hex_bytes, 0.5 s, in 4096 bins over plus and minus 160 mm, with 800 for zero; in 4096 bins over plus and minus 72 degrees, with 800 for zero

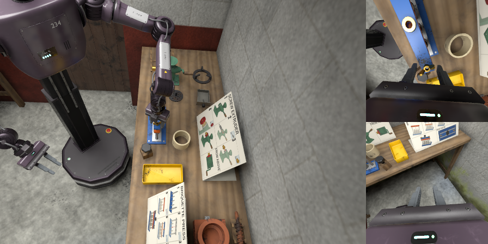R -434 946 344, 66 71 -25, -35 0 -94, 31. L -19 978 618, 0 100 0, 92 0 -39, 52. Base. Camera 1162, 10 83 54, 99 -12 0

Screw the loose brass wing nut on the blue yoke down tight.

800800800800800800B8B8047FE8017FF800436877800800800
